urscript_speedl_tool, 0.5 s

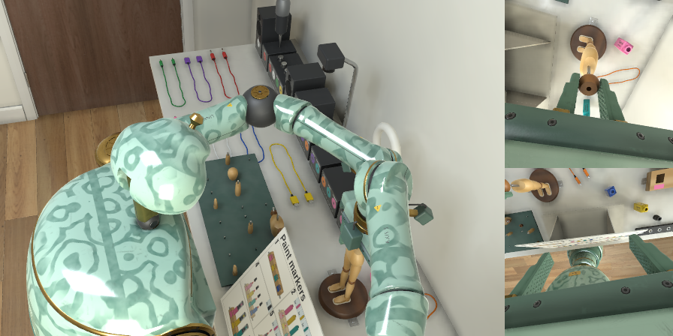R 224 867 597, 0 100 0, 34 0 -94, 110. L 282 1034 803, 1 100 1, 97 -1 26, 27. Base. Camera 1322, 3 72 69, 100 -4 0

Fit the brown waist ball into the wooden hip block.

speedl(in_tool([0.000, 0.000, 0.000, 0.00, 0.00, 0.00]), a=5) # right
rq_move(0) # right
speedl(in_tool([-0.001, -0.001, 0.053, 0.00, 0.00, 0.00]), a=5) # left
rq_move(255) # left
set_base([0.000, 0.000, 0.000])
